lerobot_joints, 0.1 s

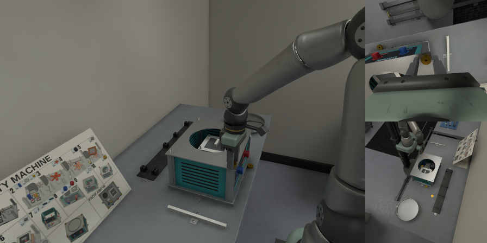R joints 80 1 50 129 -1 50 156, 336 -173 195, 0 0 -100, 9 100 0, 38. Torso joints 511. Base. Camera 186 468 671, 41 -80 -44, -90 -44 -5
{"j1.pos": 80.3, "j2.pos": 1.2, "j3.pos": 50.3, "j4.pos": 129.2, "j5.pos": -1.0, "j6.pos": 50.1, "j7.pos": 155.8, "grip.pos": 35, "t1.pos": 510.5, "forward.pos": 0.0, "left.pos": 0.0, "turn_left.pos": 0.0}

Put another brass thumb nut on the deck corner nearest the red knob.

{"j1.pos": 80.5, "j2.pos": -0.3, "j3.pos": 49.8, "j4.pos": 128.3, "j5.pos": 0.5, "j6.pos": 52.0, "j7.pos": 154.3, "grip.pos": 35, "t1.pos": 510.5, "forward.pos": 0.0, "left.pos": -0.2, "turn_left.pos": 0.0}
